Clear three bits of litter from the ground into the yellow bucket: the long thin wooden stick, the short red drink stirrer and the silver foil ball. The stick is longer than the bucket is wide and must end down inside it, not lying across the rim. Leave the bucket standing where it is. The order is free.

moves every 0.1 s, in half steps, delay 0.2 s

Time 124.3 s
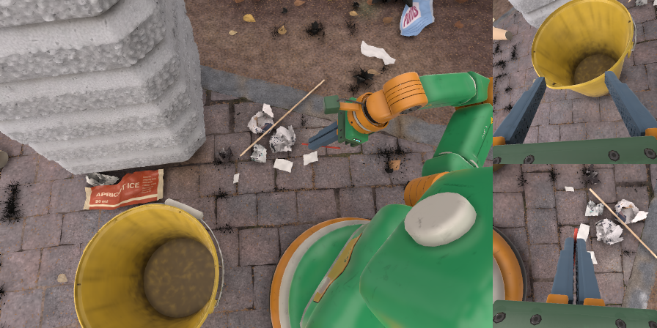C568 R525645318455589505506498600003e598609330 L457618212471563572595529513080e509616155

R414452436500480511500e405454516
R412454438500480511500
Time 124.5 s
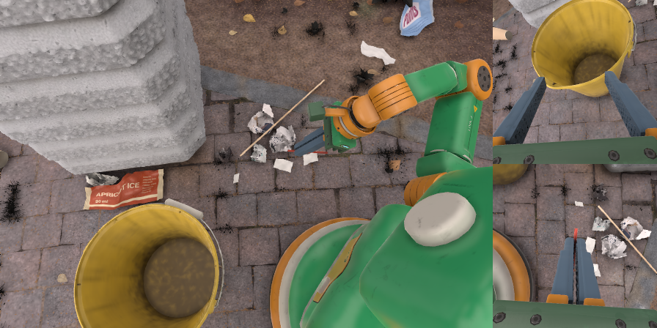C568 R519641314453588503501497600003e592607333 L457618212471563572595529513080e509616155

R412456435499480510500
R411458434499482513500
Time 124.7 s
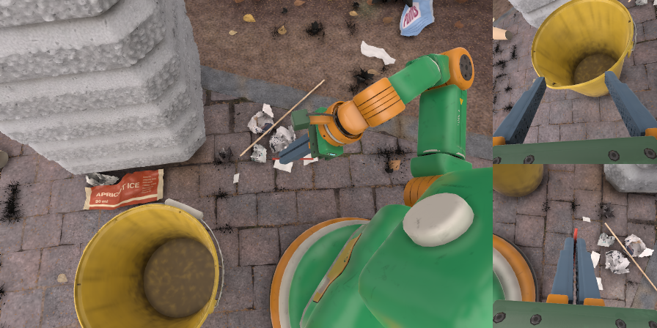C568 R510636307450587500494497600003e581602335 L457618212471563572595529513080e508616155

R411462434499482513500
R411466434499480513500
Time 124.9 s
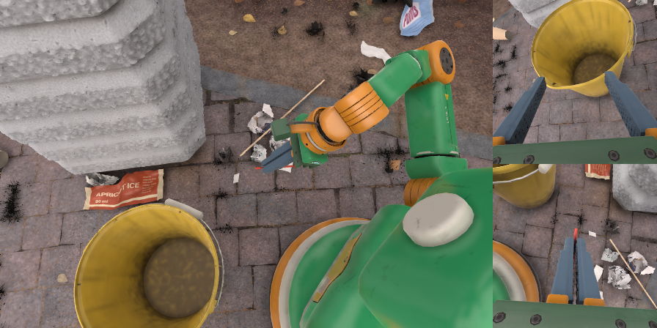C568 R498631299448585496486497599003e566596333 L457618212471563572595529513080e508616155

R411468431499480513500
R411474431499482513500
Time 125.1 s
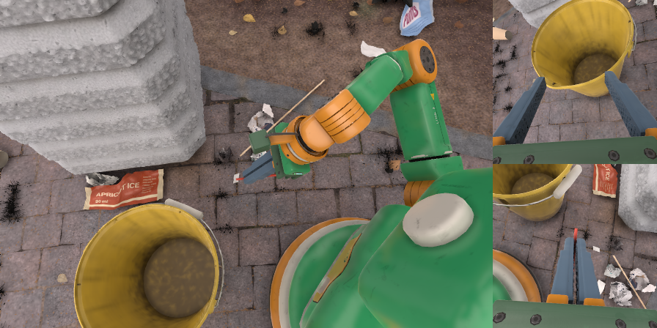C568 R491628293446584493481496598003e561595332 L457618212471563572595529513080e508616155

R409480429497482514500
R409490429497482514500
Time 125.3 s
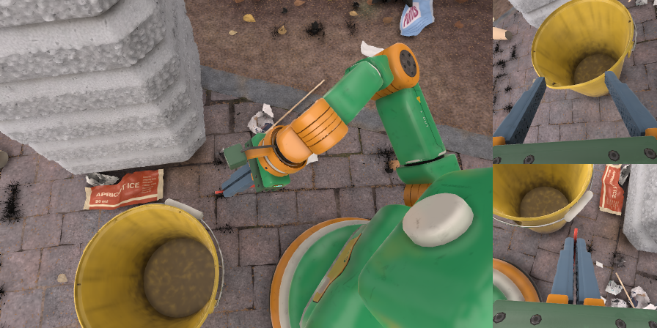C568 R482625286444582489475496597003e552593328 L457618212471563572595529513080e508616155

R409500429499484513500
R411514431497484511500
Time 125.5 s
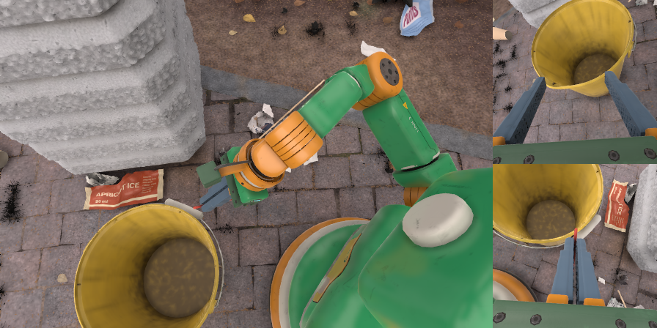C568 R470624277442580484467495594003e540592320 L457618212471563572595529513080e508616155

R412526432497484511500
R419542436497486511500
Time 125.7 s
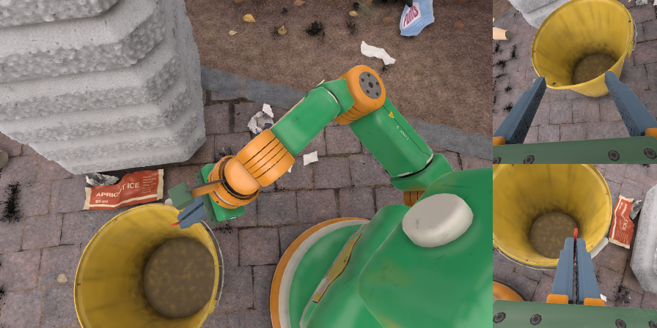C568 R463624271441578481464495593003e537592317 L457618212471563572595529513080e508616155

R428558442499490510500
R438574452499492507500
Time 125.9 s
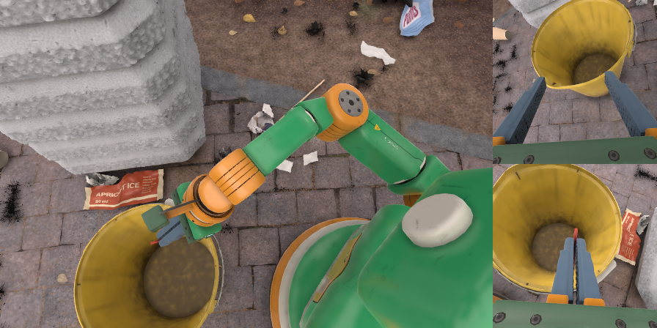C568 R454628264440577477458494591003e530595310 L457618212471563572595529513080e508616155

R448588459500494506500
R459596467500496503500
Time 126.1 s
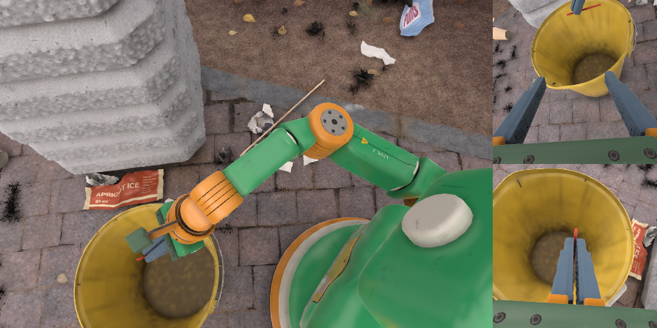C568 R447635258439575475455494589003e525599305 L457618212471563572595529513080e508616155

R469600475501496501500
R477598483501498499500
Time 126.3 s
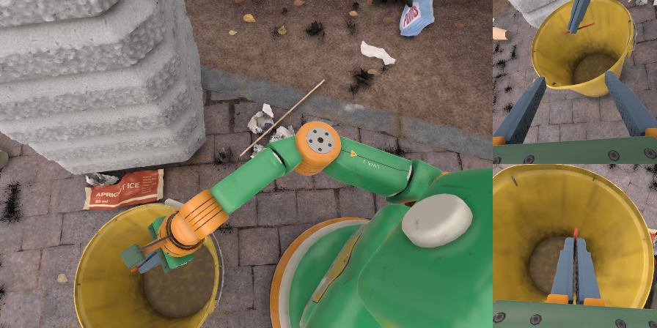C568 R442645254439574473453493588003e522604300 L457618212471563572595529513080e508616155

R484590487
R490570493
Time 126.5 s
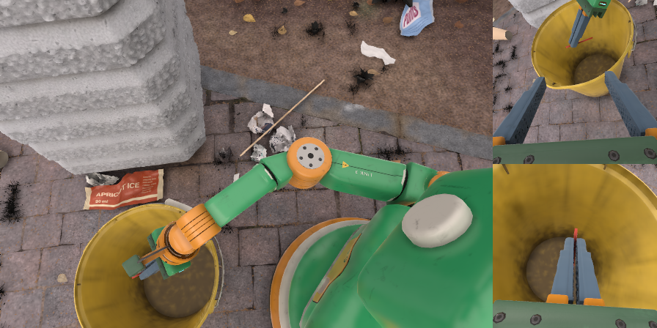C568 R439655251439575472452493587003e520610296 L457618212471563572595529513080e508616155

R496550496503500500540e497532480
R500526500501500499540e500524489
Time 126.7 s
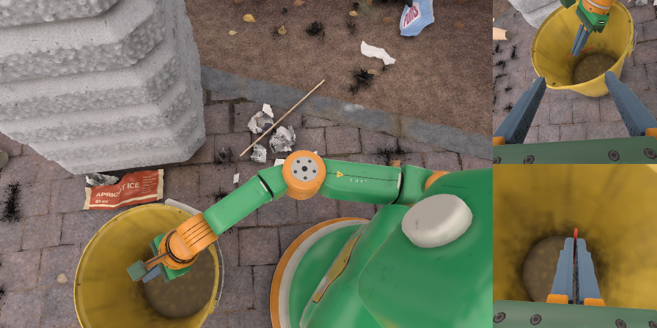C568 R438664250440575472452494587003e519615292 L457618212471563572595529513080e508616155

R501508501500502500540
R501500501500502500528
